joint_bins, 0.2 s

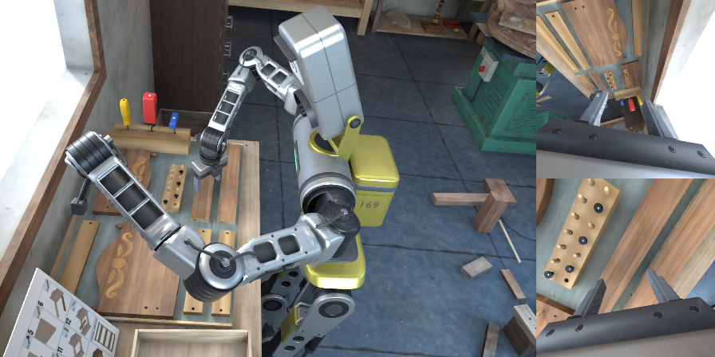R joints 90 61 -123 123 -117 70 -62, 337 -283 81, 6 -16 -99, -74 -67 6, 72. L joints 102 37 -72 72 -65 89 -74, 533 132 458, 11 -58 -81, 88 -32 35, 60. Torso joints 465. Base. Camera 282 883 1166, -9 -74 -67, -99 2 11

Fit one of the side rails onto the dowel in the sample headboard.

119 162 128 143 110 137 185 167 128 128 128 128 128 128 128 140 128 128 128 128
